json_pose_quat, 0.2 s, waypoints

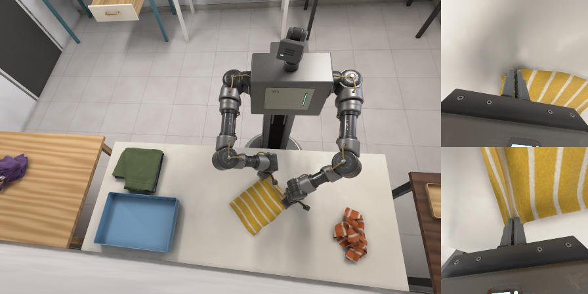R 384 -74 845, -1 0 -100, 66 -75 0, 2. L 532 56 844, 0 0 -100, 67 -75 0, 4. Base. Camera 859 -123 2270, -41 -16 -90, -11 99 -12
{"right": {"position": [0.384, -0.074, 0.845], "rotation": [0.001, 0.935, 0.355, -0.004], "gripper": 0.002}, "left": {"position": [0.532, 0.056, 0.844], "rotation": [0.000, -0.934, -0.357, 0.000], "gripper": 0.004}, "base": [0.000, 0.000, 0.000]}

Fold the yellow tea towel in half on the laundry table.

{"right": {"position": [0.389, -0.078, 0.850], "rotation": [-0.001, 0.933, 0.359, -0.001], "gripper": 0.003}, "left": {"position": [0.532, 0.054, 0.850], "rotation": [0.000, -0.934, -0.357, 0.001], "gripper": 0.001}}
